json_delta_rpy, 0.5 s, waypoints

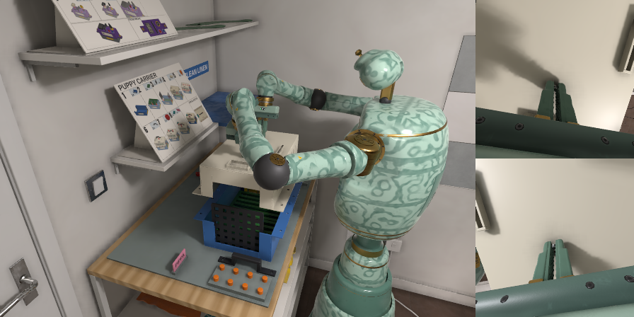R 449 117 1230, -7 26 -96, 97 26 0, 6. L 403 299 1235, 7 -25 -97, -97 -25 -1, 6. Base. Camera -159 1145 1728, 52 -73 -45, -82 -57 -1

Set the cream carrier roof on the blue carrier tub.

{"right": {"position": {"x": -4.9, "y": 17.1, "z": -0.6}, "rotation": {"roll": 0.2, "pitch": -0.1, "yaw": 0.0}, "grip": 0.00}, "left": {"position": {"x": -5.2, "y": 18.5, "z": -1.9}, "rotation": {"roll": 0.0, "pitch": 0.0, "yaw": 0.1}, "grip": 0.00}}
